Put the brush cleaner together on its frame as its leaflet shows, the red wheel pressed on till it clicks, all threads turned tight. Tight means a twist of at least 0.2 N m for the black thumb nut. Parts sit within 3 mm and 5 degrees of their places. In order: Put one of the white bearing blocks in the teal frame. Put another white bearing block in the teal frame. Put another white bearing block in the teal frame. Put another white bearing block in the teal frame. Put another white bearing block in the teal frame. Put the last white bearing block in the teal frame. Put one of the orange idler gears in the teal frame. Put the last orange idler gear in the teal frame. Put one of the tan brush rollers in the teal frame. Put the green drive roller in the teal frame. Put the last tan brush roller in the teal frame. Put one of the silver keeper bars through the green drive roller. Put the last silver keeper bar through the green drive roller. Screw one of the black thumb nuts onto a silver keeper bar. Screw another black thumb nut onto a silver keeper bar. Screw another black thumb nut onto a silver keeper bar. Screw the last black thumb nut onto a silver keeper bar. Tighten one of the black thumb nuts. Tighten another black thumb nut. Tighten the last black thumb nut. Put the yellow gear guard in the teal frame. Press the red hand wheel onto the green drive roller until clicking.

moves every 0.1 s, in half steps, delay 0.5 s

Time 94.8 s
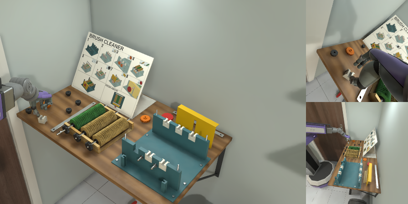C536 R391726527500600500527500596033t515523622i524572623m506572623r491531578l482532570e382671476

hold
hold
R501498499
Rt500504500i500496500m500497500
Rt500506500i500493500m500494500
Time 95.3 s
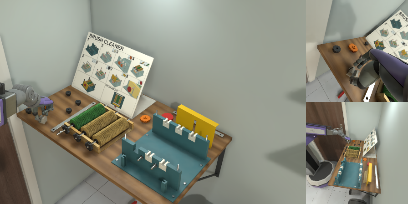C536 R391734527499600500527500596033t515523622i524572623m506572623r491531578l482532570e383677476

Ri500495500m500491500
Rt500505500i500494500m500496501
Rt500505499i500495499m500496500
Rt500503499i500498500
Rt501511496i499495499m500494498r500499497l501500498
Rt502518493i499491498m499491496r500499496l501499496
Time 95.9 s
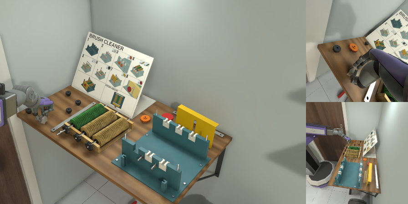C536 R391735527499600500527500596022t515528622i524566623m506566623r491531578l482532570e383677476

R504486496t502520492i498489497m499490495r500499496l502499496
R511464492t502520493i498488497m499490496r500499496l502499496
R531446480r500499496l502500496
R561442465i499489497r500499496l501499496
R585444452r500499496l501499496
